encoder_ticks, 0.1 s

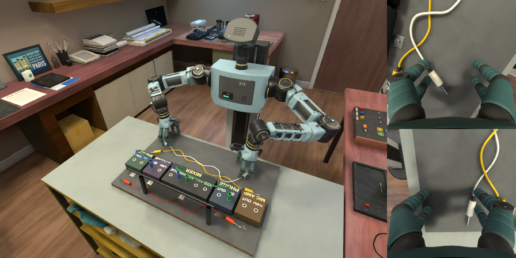R joints 56 67 -53 118 89 -91 46, 421 -240 39, 1 20 -98, 100 0 1, 80, tips 19 -48 131, 19 48 131, -19 53 130, -19 -48 131. L joints 67 54 -65 113 82 -89 81, 457 170 37, 9 -18 -98, -91 -42 0, 80, tips 19 48 131, 19 -48 131, -19 -49 131, -19 48 131. Torso joints 574. Base. Camera 1132 319 777, -68 -40 -61, -48 88 -4
2690,2811,1441,3386,3058,1010,2573,80,19,-48,131,19,48,131,-19,53,130,-19,-48,131,2812,2662,1305,3339,2977,1038,2965,80,19,48,131,19,-48,131,-19,-49,131,-19,48,131,574,0,0,2048

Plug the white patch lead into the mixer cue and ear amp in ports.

2693,2807,1441,3380,3066,1002,2573,80,19,-48,131,19,48,131,-19,39,132,-19,-48,131,2811,2663,1306,3352,2980,1036,2976,80,19,48,131,19,-48,131,-19,-48,132,-19,48,131,574,0,0,2048
